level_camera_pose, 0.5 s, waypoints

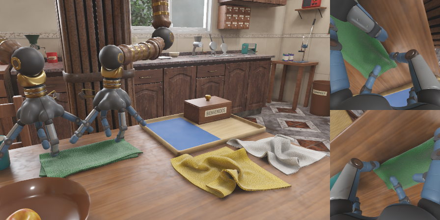R -380 347 676, 4 100 4, 69 0 -73, 51, tips 0 -36 179, 146 0 157, 0 35 178, -146 0 158. L -194 346 779, -5 100 -4, -69 0 72, 42, tips 0 31 179, 147 0 157, 0 -31 179, -145 0 158. Base. Camera 389, 0 30 95, 100 0 0
R405587419504600504569500427051t500500500i500500500m500500500r500500500 L452587445495600496431500572042t500500500i500500500m500500500r500500500 B500500500

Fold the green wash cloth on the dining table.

R405580419504600504569500427052 L455575446495600496431500572042t500501500m500500501r499500499
